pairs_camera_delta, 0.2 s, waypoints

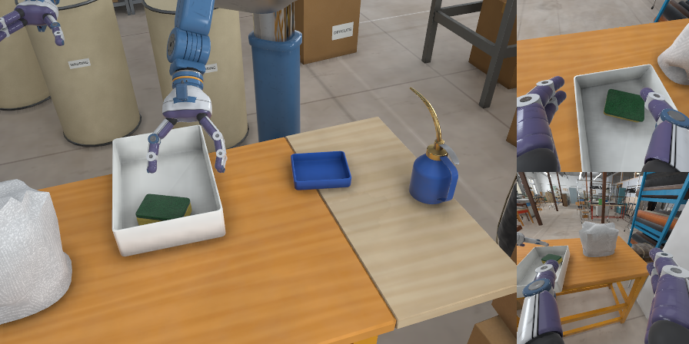R -509 -289 1057, 6 75 -65, -100 1 -7, 126, tips 0 -75 146, 12 74 147, -12 74 147. L -134 -14 901, 1 98 -22, -100 3 5, 110, tips 0 64 146, 12 -62 147, -12 -63 147. Camera 1537, -5 -78 -63

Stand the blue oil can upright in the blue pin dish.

R: position x=+1 y=+0 z=+0 rotation rx=+0.1 ry=+0.0 rz=-0.1 index index_x=+0 index_y=+0 index_z=+0 middle middle_x=+0 middle_y=+0 middle_z=+0 | L: position x=+47 y=-16 z=-8 rotation rx=-0.3 ry=-7.0 rz=-5.8 grip=+1 index index_x=+0 index_y=-1 index_z=+0 middle middle_x=+0 middle_y=+0 middle_z=+0
